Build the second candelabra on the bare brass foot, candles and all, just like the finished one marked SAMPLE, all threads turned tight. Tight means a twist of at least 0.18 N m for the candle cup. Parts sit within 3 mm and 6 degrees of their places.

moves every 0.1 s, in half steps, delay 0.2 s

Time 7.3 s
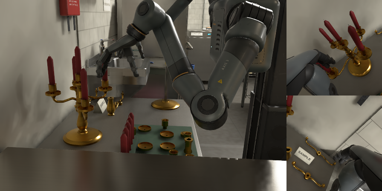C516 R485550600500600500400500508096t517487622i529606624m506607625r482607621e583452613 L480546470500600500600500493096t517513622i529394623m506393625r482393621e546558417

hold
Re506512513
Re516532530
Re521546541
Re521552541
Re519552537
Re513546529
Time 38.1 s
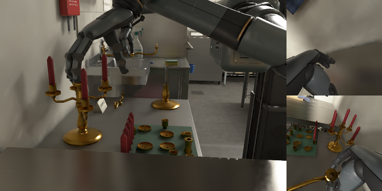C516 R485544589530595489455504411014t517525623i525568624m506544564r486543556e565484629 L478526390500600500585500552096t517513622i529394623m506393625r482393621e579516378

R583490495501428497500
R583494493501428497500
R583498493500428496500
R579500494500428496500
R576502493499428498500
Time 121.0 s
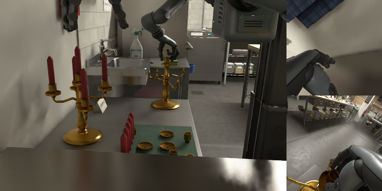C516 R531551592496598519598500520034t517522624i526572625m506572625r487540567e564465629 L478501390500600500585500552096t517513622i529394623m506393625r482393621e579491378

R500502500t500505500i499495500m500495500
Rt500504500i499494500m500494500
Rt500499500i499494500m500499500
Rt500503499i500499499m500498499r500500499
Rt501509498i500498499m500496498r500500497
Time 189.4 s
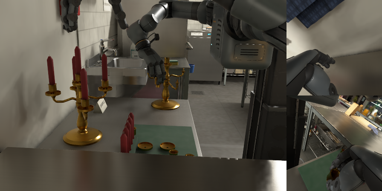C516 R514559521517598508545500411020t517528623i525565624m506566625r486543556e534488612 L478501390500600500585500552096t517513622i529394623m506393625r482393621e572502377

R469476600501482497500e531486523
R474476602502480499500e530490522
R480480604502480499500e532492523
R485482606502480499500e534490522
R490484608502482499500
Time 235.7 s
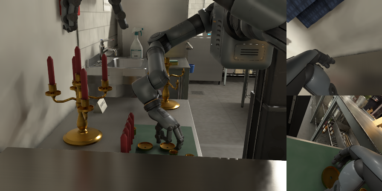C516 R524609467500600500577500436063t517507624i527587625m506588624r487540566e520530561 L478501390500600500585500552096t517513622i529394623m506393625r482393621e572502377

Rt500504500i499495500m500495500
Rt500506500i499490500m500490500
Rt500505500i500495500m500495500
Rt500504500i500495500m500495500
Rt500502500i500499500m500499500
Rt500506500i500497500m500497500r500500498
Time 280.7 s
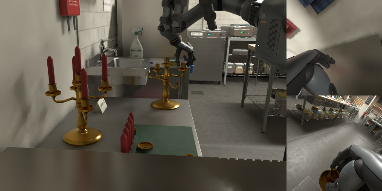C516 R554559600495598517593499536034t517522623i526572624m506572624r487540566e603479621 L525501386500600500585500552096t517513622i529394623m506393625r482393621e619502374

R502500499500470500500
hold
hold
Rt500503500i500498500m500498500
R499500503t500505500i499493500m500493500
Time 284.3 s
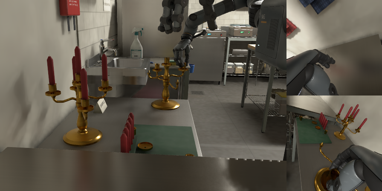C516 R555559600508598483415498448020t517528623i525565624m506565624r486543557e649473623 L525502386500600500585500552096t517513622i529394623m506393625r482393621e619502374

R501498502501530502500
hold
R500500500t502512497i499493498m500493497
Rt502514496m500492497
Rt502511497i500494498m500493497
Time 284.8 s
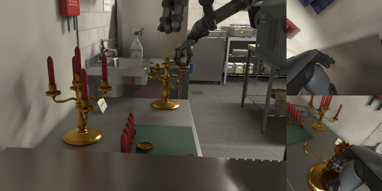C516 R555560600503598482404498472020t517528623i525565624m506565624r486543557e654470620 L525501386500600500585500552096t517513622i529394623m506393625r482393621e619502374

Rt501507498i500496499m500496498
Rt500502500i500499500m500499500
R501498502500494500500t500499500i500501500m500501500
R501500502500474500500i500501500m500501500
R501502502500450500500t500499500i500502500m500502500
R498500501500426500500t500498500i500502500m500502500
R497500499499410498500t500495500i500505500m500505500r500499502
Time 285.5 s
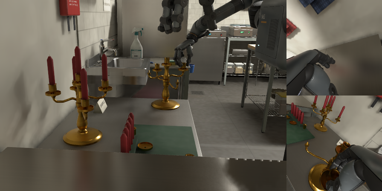C516 R555560600505598483409498459024t517526623i525567625m506567625r486543557e651472622 L525501386500600500585500552096t517513622i529394623m506393625r482393621e619502374

R497500499499400498500r500499505
R497500497500396500500r500499505
R497500497500396500500r500499506
R499500498502394499500r500499505
R501500497502394499500e407510490
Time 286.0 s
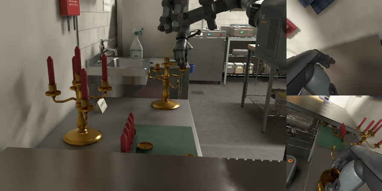C516 R554559600515599493473497404034t517522623i526572625m506573625r487541562e627476626 L525501386500600500585500552096t517513622i529394623m506393625r482393621e619502374

R501500497501396497500m500499500r500500502
R499500498504396498500
R500502500504394498500e439506482
R502502499502394499500
R501500497502394499500
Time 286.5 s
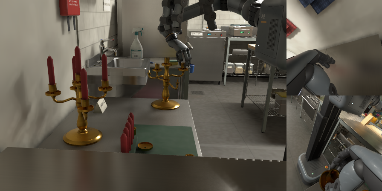C516 R554559600514599509565498424034t517521623i526572625m506572625r487540566e606479623 L525501386500600500585500552096t517513622i529394623m506393625r482393621e619502374

R501500497503394501500e478500490
R502502499503396501500
R502500499503402501500
R503500501503408501500
R502500499501426502500
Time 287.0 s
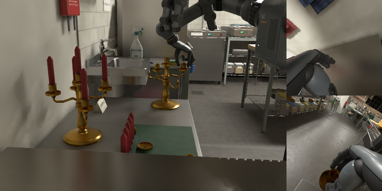C516 R554560600501599517600498502034t517521623i526572625m506572625r487541566e602479621 L525502386500600500585500552096t517513622i529394623m506393625r482393621e619502374

R502502499500446500500e516496506
R502502499500470500500
hold
hold
hold
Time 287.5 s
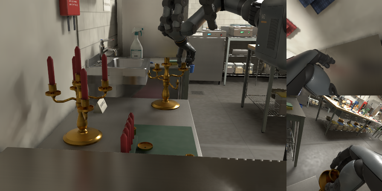C516 R554560600491598515581499559034t517521623i526572625m506572625r487541566e605479622 L525501386500600500585500552096t517513622i529394623m506393625r482393621e619502374

Rt500502500i500496500m500497500
R501498502t500508500i499494500m500495500
Rt500510500i499494500m500495500
Rt500504500i499494500m500495500
Rt500498500i500495500m500495500
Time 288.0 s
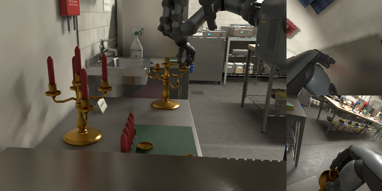C516 R554559600491598515581499559025t517526624i525567625m506567625r487541566e606479622 L525501386500600500585500552096t517513622i529394623m506393625r482393621e619502374

R501500502t501505499i500497499m500498499
Rt501513497i500496498m500496498r500500497
Rm500497498
Rt501513497i500495499m500496499r500500497
Rt502513497m500495498r500500497
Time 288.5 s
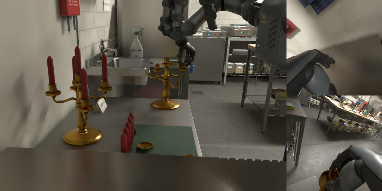C516 R554560600491598515581499559021t516527624i525565624m506565624r487541564e606479622 L525501386500600500585500552096t517513622i529394623m506393625r482393621e619502374

Rt502512497m500494498r500500497
Rr500500497
R500500500500504500500r500500497
R500500500500524500500
R500500500500550500500t502513497i500494498r500501498
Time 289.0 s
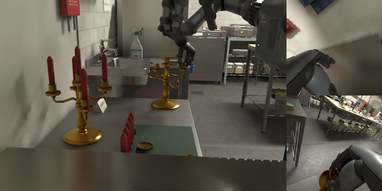C516 R554560600491598515581499559021t516527624i525565625m506565624r487541560e606479622 L525501386500600500585500552096t517513622i529394623m506393625r482393621e619502374

R498500501500574500500
R498500501500592500500t502514496m500494498r500501499e486498493
R498500501500598500500t502516496i499493498m500493498r500501499
R499500503500602500500r500501499
R501500502498604501500i499492498
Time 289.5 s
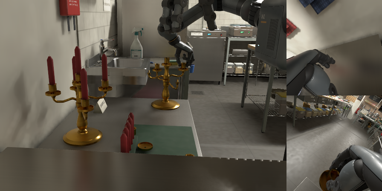C516 R554560600503598518600499492020t516528623i525565624m506565624r487542557e602479621 L525502386500600500585500552096t517513622i529394623m506393625r482393621e619502374

R501500502499606503500m500493497e532494512
R501500502500604500500
R501500502500604500500
R501500502498604501500
R501500502499604503500
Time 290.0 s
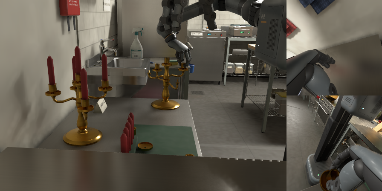C516 R554560600516598509556499417020t516528624i525564625m506565624r486543557e608479623 L525501386500600500585500552096t517513622i529394623m506393625r482393621e619502374

R501500502501604502500
R501500502501602502500
R503500501498604501500
R503500501499602503500
R503500503501600502500e597486482
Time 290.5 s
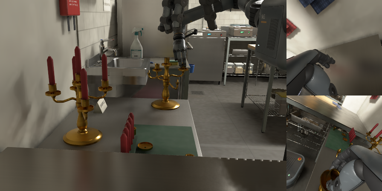C516 R554559600515598491454499411020t516528624i525564625m506565624r486543557e634475626 L525501386500600500585500552096t517513622i529394623m506393625r482393621e619502374

R503500501501592502500
R501500502501574502500
R500500500501554502500
R500500500500528500500
Rt502513496i499493498m500494498
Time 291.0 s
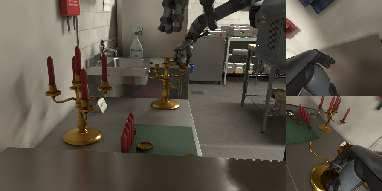C516 R555560600504598483405499468020t516528624i525565625m506565624r486543557e653470621 L525501386500600500585500552096t517513622i529394623m506393625r482393621e619502374

Rt502511497i500494498m500495498
R500500500501500502500
Rt501511497
Rm500495499
Rt501508498i500496499m500496499
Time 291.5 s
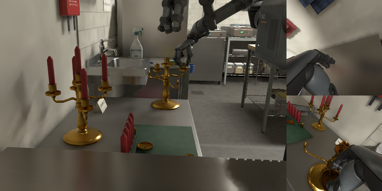C516 R555560600503598483404498472021t517528624i525565624m506565624r486543557e653470620 L525501386500600500585500552096t517513622i529394623m506393625r482393621e619502374

Rt500503500i500499500m500499500
R500500500500496500500t500499500i500501500m500501500
R501500502500474500500t500499500i500501500
R501502502499450498500t500498500i500502500m500502500
R497502499499426498500t500497500i500502500m500502500
R497500499500408500500t500495500i500505500m500505500r500499502
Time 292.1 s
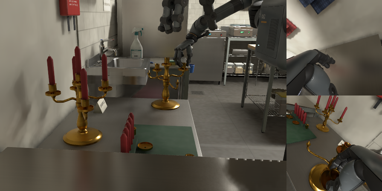C516 R555560601506598484411498454025t516526624i525567625m506568625r486543557e650472622 L525501386500600500585500552096t517513622i529394623m506393625r482393621e619502374

R497498499500400500500m500505500r500499505
R499498498499398498500m500503500r500499505
R499498498499394498500r500499506
R497500499502394499500r500499505e401508495
R497502499502396499500r500499504
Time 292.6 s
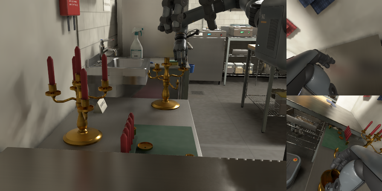C516 R555559600517598495483498401035t516521624i526572625m506573625r487541562e627477626 L525501386500600500585500552096t517513622i529394623m506393625r482393621e619502374

R500500500502396499500
R502502499502396499500
R500500500502396499500
R502500499502394499500e453504484
R502502499503396501500
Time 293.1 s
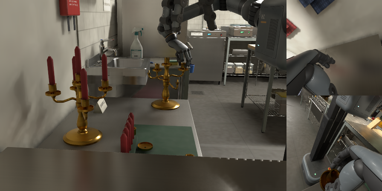C516 R554559600514599509565498424035t516521624i526572625m506573625r487540566e610478624 L525501386500600500585500552096t517513622i529394623m506393625r482393621e619502374

R500502500503396501500
R500500500503396501500e491496495
R502500499503400501500
R502500499503408501500
R502500499501426502500
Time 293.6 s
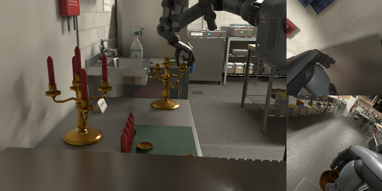C516 R554560601498599517598498520035t516521624i526572625m506573625r487540566e602479621 L525502386500600500585500552096t517513622i529394623m506393625r482393621e619502374

R502500499501448502500
R500502500501470502500
hold
hold
hold
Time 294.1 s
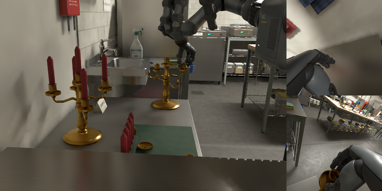C516 R554560600490598515580499560035t516521624i526572625m506573625r487540566e606479623 L525501386500600500585500552096t517513622i529394623m506393625r482393621e619502374

R502498499t500503500i500496500m500497500
Rt500509500i499491500m500491500
Rt500507500i499493500m500493500
Rt501507499i500497499m500497499r500500499
Rt502514496i500496498m500496497r500500497
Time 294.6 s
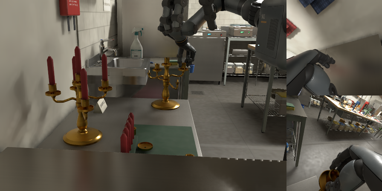C516 R554560600490598515581499559025t516525624i525566625m506567625r487540566e606479623 L525501386500600500585500552096t517513622i529394623m506393625r482393621e619502374

R500500500500504500500t502522493i499491497m500492496
R502500499500524500500t502521493m500491496r500500497
R502498499500550500500t502522493i499489497m500490497r500500497e481498491
R500498500500572500500r500500497
R500498500500588500500r500500497
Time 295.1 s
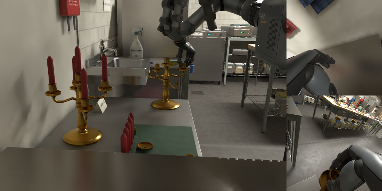C516 R554560600492598516587499549020t516528623i525565624m506566624r487540563e605479622 L525502386500600500585500552096t517513622i529394623m506393625r482393621e619502374

R500500500500598500500m500489496r500500497
R500500500500600500500e503500501
R501498502500602500500
R501498502498602501500m500490496r500501499
R500500500498600501500e539494513
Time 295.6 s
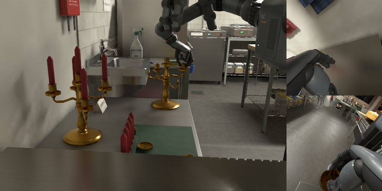C516 R554560600509598516590499456020t516528623i525564624m506566624r487540558e603479622 L525502386500600500585500552096t517513622i529394623m506393625r482393621e619502374

R501500502500600500500
R501500502500602500500t504522493r500501499
R501500502501602502500
R501500502501602502500
R501500502498600501500
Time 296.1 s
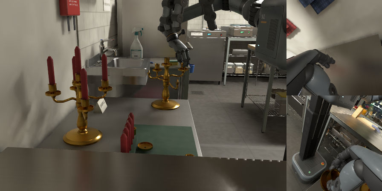C516 R555560600518598503524499403020t516528623i525564624m506566624r487542557e614478625 L525501386500600500585500552096t517513622i529394623m506393625r482393621e619502374

R501498502498596501500
R501500502501590502500
R501500502501578502500t505519495i499491498m500491497r500501499
R501498502500566500500t506516496i499493498m500492498
R499500503500562500500t507518495i499492498m500491497e556496487
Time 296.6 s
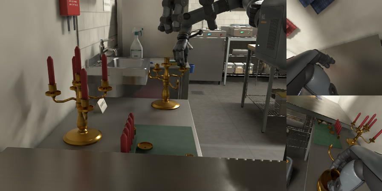C516 R555560600513598487435499424020t513529623i525564624m506566624r487542557e641474625 L525501386500600500585500552096t517513622i529394623m506393625r482393621e619502374

R499502503500560500500t508520494i499490497m500489496
R501500502501556502500t508521493m500489495
R501500502501548502500
R498500501500530500500t509521493
hold
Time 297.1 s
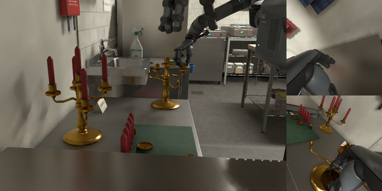C516 R555560600505598483406499467020t513529623i525565625m506566624r486543556e653471621 L525501386500600500585500552096t517513622i529394623m506393625r482393621e619502374

hold
hold
Rt509517496i499493498m500492497
Rt503506499i500497499m500497499
Rt500499500i500501500m500501500
Rt500499500i500501500
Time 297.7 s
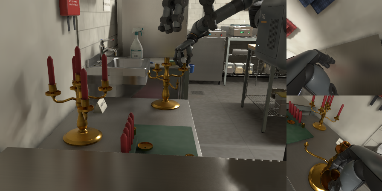C516 R555560600504598483404499471021t512528623i525564625m506566624r486543556e653471621 L525501386500600500585500552096t517513622i529394623m506393625r482393621e619502374

Rt500499500i500501500m500502500
R502500499t500498500i500502500m500503500
Rt501495500i501506500m500506500r500499502
Rt503493500i501507500r500499505
Rt504495500r500499506
Rt503498500i500502500r500499505
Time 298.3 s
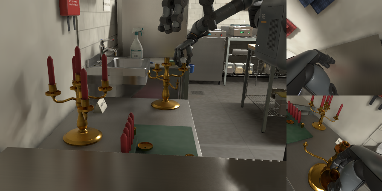C516 R555560600504598483404499471031t512523623i526570625m506571624r487542557e654471621 L525501386500600500585500552096t517513622i529394623m506393625r482393621e619502374

Rm500501500r500499505
Rt501500500r500499504
hold
Rr500500502
Rr500500501
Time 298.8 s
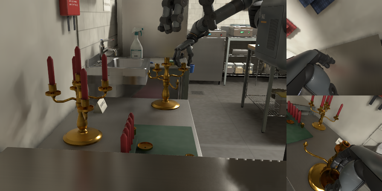C516 R555560600504598483404499471038t516520623i526574625m506574624r487540566e654471621 L525501386500600500585500552096t517513622i529394623m506393625r482393621e619502374

R500498500
R500488500
R499474498
R497452495501498502500
R491436486501494502500t500497500i500503500m500503500
R476432463503490501500t500491500i501509500m500509500
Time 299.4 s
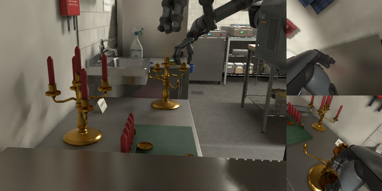C516 R554554600504598483404499471038t516520623i526574625m506574624r487540567e656470619 L525501386500600500585500552096t517513622i529394623m506393625r482393621e619502374

R461440439502486499500t500486500i501514500m500514500
R451454421502486499500
R444468411503486501500
R446480406503486503500
R448488405503486503500
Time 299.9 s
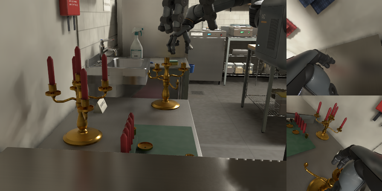C516 R544539583506599486408499460065t516506623i527588625m506588624r487540567e647471623 L525501386500600500585500552096t517513622i529394623m506393625r482393621e619502374

R450492402503486501500
R453498403501488502500
R455504402502488504500
R456508399502488504500e398520490
R458510398502488504500e396518480
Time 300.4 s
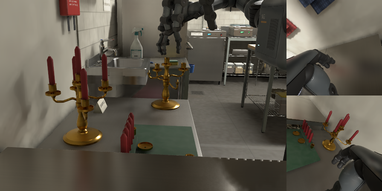C516 R532538559506599489414500450066t516505623i527588625m506588624r487540567e626475626 L525501386500600500585500552096t517513622i529394623m506393625r482393621e619502374

R460512399503488503500
R464518398503488503500
R466520397502488504500
R468522398502488504500e413522450
R471526399501488502500
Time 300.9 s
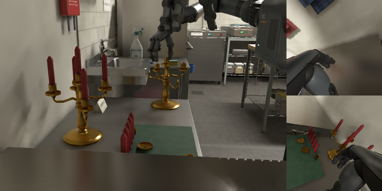C516 R520542529506600493421500439066t516505623i527588625m506588624r487540567e593483617 L525501386500600500585500552096t517513622i529394623m506393625r482393621e619502374

R474528400501488502500
R475532399502488504500
R476534401502488504500
R479536402502488504500e443526423
R481540401502488504500e450524420
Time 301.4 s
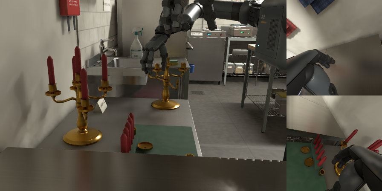C516 R513549503505600495427500431066t516505623i527588625m506588624r487540567e575489603 L525501386500600500585500552096t517513622i529394623m506393625r482393621e619502374

R483544402502488504500e455526417
R486548403502488504500e463532411
R487548405502488504500e472530411
R491554409502488504500e478534409
R492560411500488504500e488536411
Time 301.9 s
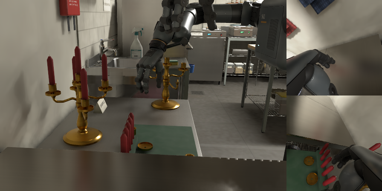C516 R508560476504600498436501423066t516505623i527588625m506588624r487540567e562496579 L525501386500600500585500552096t517513622i529394623m506393625r482393621e619502374

R493566417502490504500
R494570421502490504500
R497582427502488504500
R496584438500490504500
R495584456500492504500
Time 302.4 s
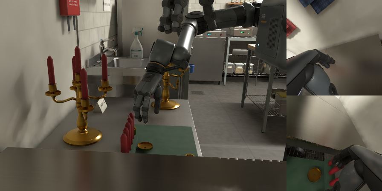C516 R507577452502600500444501417066t516505623i527588625m506588624r487540567e559506553 L525502386500600500585500552096t517513622i529394623m506393625r482393621e619502374

R497576475500492504500
R498558490
R497540499499498503500
R496522502
R498508501
